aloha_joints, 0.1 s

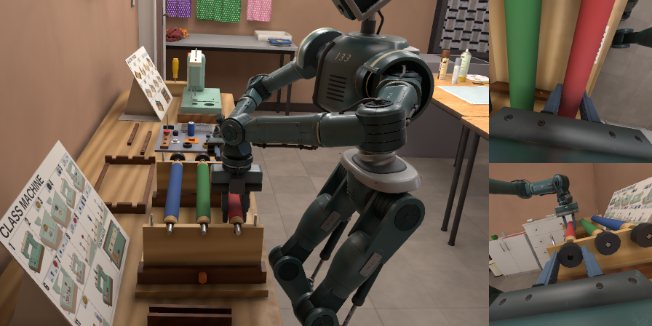R joints 38 52 -75 104 -5 32 -126, 394 -40 142, 17 99 1, 99 -17 0, 41. L joints 89 57 -102 104 -93 78 -52, 447 277 125, -1 0 -100, -99 16 1, 31. Torso joints 388. Base. Camera 700 1243 651, -25 -90 -37, -97 25 5
[1.560, 0.999, -1.779, 1.813, -1.623, 1.364, -0.915, 0.28, 0.657, 0.913, -1.301, 1.820, -0.092, 0.560, -2.201, 0.37, 0.388, 0.000, 0.000, 0.000]

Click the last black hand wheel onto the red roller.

[1.560, 0.999, -1.779, 1.814, -1.623, 1.363, -0.915, 0.00, 0.661, 0.895, -1.304, 1.818, -0.098, 0.543, -2.197, 0.28, 0.388, 0.000, 0.000, 0.000]
